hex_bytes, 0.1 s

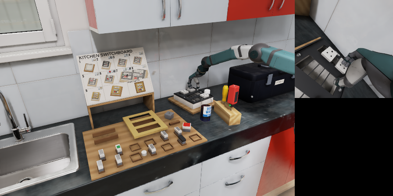R 316 562 1344, 5 100 -6, -53 8 85, 52, tips 15 12 124, 21 78 124, 4 79 124. Base. Camera 652, -2 42 91, 100 6 0

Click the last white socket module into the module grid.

8008008008008008006D08008008007FC811802800800800800800800
